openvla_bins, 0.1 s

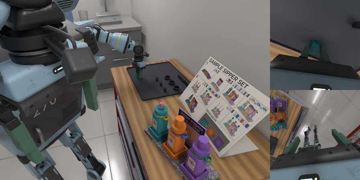R -108 56 274, 3 82 57, -48 51 -71, 110. L 30 -107 1252, 3 82 57, 51 48 -72, 31. Base. Camera 658, -2 -82 -57

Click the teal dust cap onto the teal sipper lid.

128 128 128 128 128 128 255 128 124 125 128 128 128 2 128 128 128
